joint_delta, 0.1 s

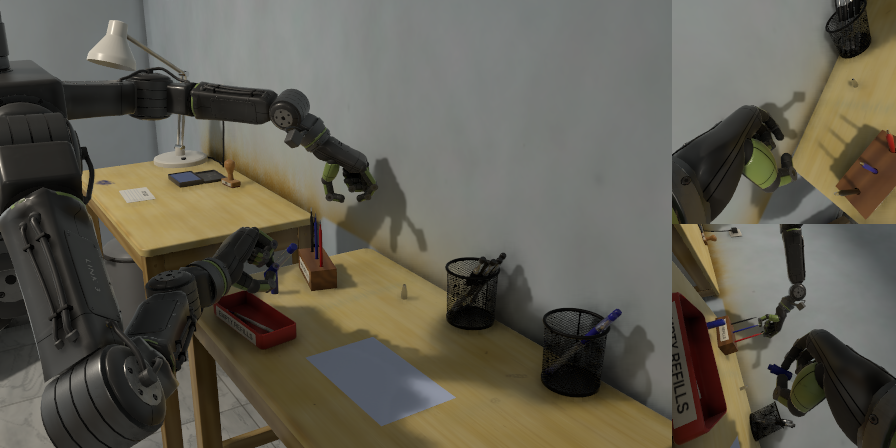R joints -2 58 -49 138 117 34 -122, 382 -122 123, 88 8 -47, 28 71 64, 2, tips 18 33 107, 19 55 109, 6 45 63, -10 43 56, -22 42 51. L joints 83 29 -89 75 69 -48 16, 644 98 129, 11 5 -99, -82 56 -6, 12, tips 17 -28 106, 17 -66 108, 6 -44 74, -10 -40 66, -22 -39 60. Torso joints 363. Base. Camera -32 -1092 564, 45 83 -33, 88 -48 -2

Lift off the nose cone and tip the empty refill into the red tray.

R484529530502474490565498t501507497i502491494m500500500r500500500l500500500 L500500500500500500500501t500500500i500500500m500500500r500500499l500500500 B500500500
